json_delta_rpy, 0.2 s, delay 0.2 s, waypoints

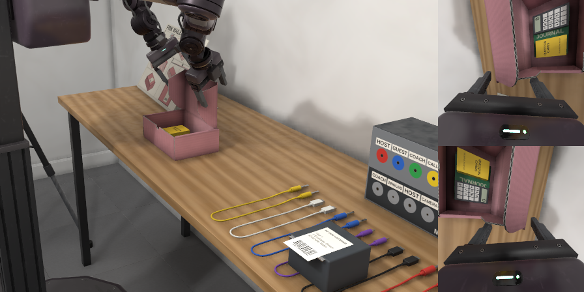R 468 -193 991, 50 20 -84, 84 11 53, 86. L 496 17 992, 45 -31 -84, -79 30 -53, 86. Base. Camera -505 -1442 1446, 58 73 -37, 78 -62 1

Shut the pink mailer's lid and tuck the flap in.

{"right": {"position": {"x": -5.6, "y": 3.1, "z": -4.0}, "rotation": {"roll": 5.1, "pitch": 0.5, "yaw": 3.5}, "grip": 0.65}, "left": {"position": {"x": -6.1, "y": -2.1, "z": -3.9}, "rotation": {"roll": -5.2, "pitch": 1.4, "yaw": -3.6}, "grip": 0.64}, "base": {"forward": -0.3, "left": 0.1, "turn_left": 0.0}}
